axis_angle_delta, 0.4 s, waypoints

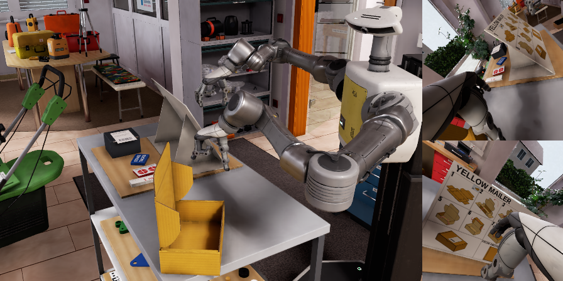R 579 -243 203, 6 1 -100, 99 14 6, 74, tips 11 6 134, 26 97 136, 7 96 135, -11 43 71. L 592 164 146, 6 -3 -100, -86 50 -7, 73, tips 9 10 133, 17 -112 134, 6 -47 80, -11 -43 71. Base. Camera 584 1287 692, 0 -92 -39, -100 1 -2

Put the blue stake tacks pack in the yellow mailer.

right position: -0.4 1.0 0.5; rotation: -0.77 -0.59 0.25 0.5; gripper: 7.5; thumb: 0.0 0.0 0.0; index: 0.0 0.0 0.0; middle: 0.0 0.0 0.0; ring: 0.0 0.0 0.0
left position: -0.4 0.9 0.1; rotation: -0.85 -0.47 0.25 0.5; thumb: 0.0 -0.1 0.0; index: 0.0 0.0 0.0; middle: 0.0 0.0 0.0; ring: 0.0 0.0 0.0
base: 1.3 -1.7 0.5
